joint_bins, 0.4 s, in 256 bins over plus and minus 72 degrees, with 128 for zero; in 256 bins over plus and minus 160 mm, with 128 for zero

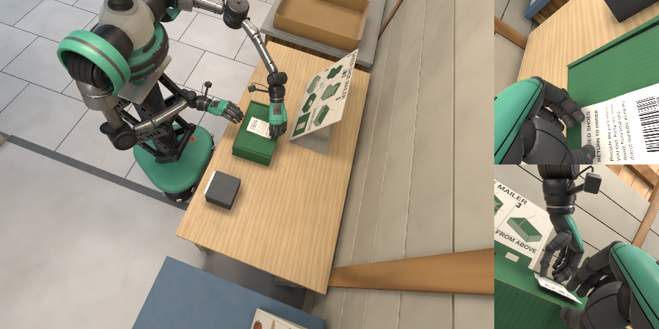R joints 5 16 -57 107 -82 -61 95, 444 10 900, 83 3 -55, 55 -11 82, 19, tips 15 27 125, 21 61 126, 4 61 125, -13 62 121, -28 64 109. L joints 83 23 -95 65 102 -41 -36, 602 6 896, 10 0 -100, -38 93 -3, 30, tips 16 -24 124, 21 -68 125, 4 -69 125, -12 -70 122, -28 -72 110. Torso joints 298. Base. Camera 635 -632 1840, -7 42 -91, 94 34 8

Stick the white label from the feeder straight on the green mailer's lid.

128 126 125 115 120 126 142 37 128 132 127 128 128 128 128 128 128 128 128 128 128 128 128 129 133 126 138 123 131 136 81 127 131 129 128 125 128 128 127 128 128 128 128 128 128 128 128 128 128 128
